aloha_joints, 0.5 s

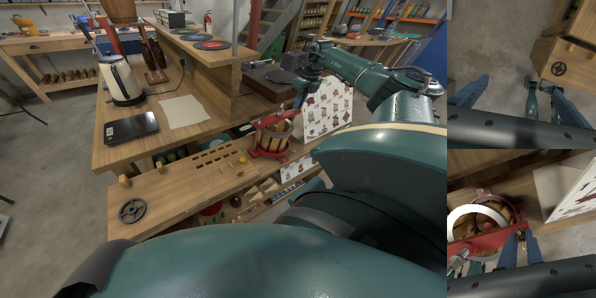R joints 85 80 -80 59 -93 94 168, 392 -662 212, 0 0 -100, -18 -98 0, 16. L joints 133 49 -116 80 -65 102 -152, 482 332 409, 0 0 -100, 0 -100 0, 110. Torso joints 369. Base. Head -35 46. Camera 95 -46 558, 56 -40 -72, -58 -82 0
[2.315, 0.856, -2.024, 1.400, -1.133, 1.783, -2.659, 1.00, 1.479, 1.402, -1.396, 1.024, -1.630, 1.632, 2.937, 0.14, 0.369, 0.000, 0.000, 0.000, -0.614, 0.808]

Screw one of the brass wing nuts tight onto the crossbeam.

[2.315, 0.855, -2.023, 1.400, -1.133, 1.783, -2.659, 1.00, 1.458, 1.402, -1.368, 1.024, -1.634, 1.636, 2.161, 0.38, 0.369, 0.000, 0.000, 0.000, -0.614, 0.808]
